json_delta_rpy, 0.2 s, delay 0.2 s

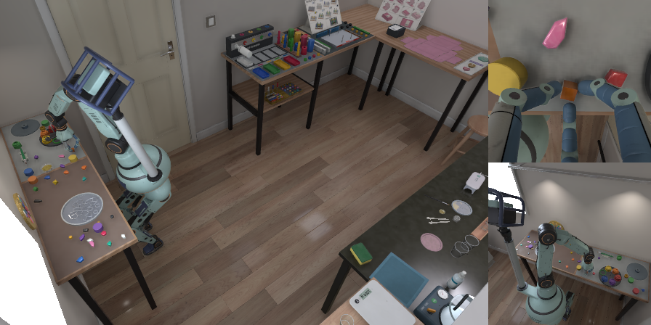R 192 -250 29, 0 0 -100, -49 -87 0, 25, tips 0 -20 147, 18 10 147, -19 11 147. Base. Camera 248 1534 1411, -42 -56 -71, -80 60 1

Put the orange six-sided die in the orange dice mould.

{"arm": {"grip": 0.03, "thumb": {"thumb_x": 0.0, "thumb_y": -0.5, "thumb_z": -1.2}, "index": {"index_x": -1.0, "index_y": -0.2, "index_z": -1.6}, "middle": {"middle_x": 0.5, "middle_y": -0.3, "middle_z": -1.7}}}
